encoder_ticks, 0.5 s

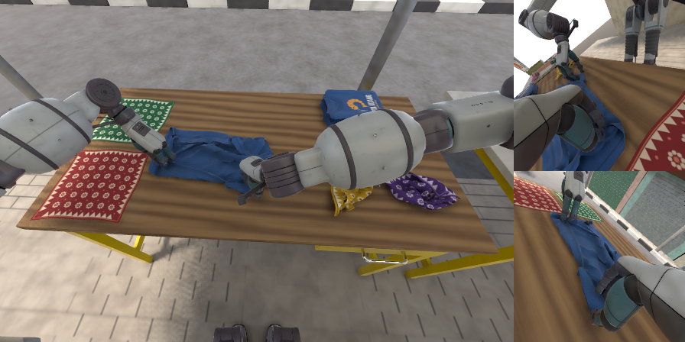R joints 107 37 -115 130 27 -66 87, 526 12 824, 0 0 -100, 90 43 -1, 34, tips 22 31 153, 30 85 154, 6 85 154. L joints 67 57 -48 91 102 -88 -88, 630 341 829, 1 1 -100, 37 93 1, 0, tips 23 -52 150, 31 -70 154, 7 -66 152. Torso joints 460. Base. Head 0 56. Camera 197 0 1406, 56 0 -83, 0 -100 0
3268,2468,744,3531,2350,1296,3043,34,22,31,153,30,85,154,6,85,154,2815,2691,1502,3082,3211,1050,1048,0,23,-52,150,31,-70,154,7,-66,152,460,0,0,2048,2047,2685

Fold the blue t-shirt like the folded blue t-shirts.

3263,2467,743,3528,2344,1297,3044,34,22,31,153,30,86,154,6,85,154,2815,2691,1502,3081,3211,1050,1048,0,24,-69,143,30,-55,148,7,-63,150,460,0,0,2048,2047,2685
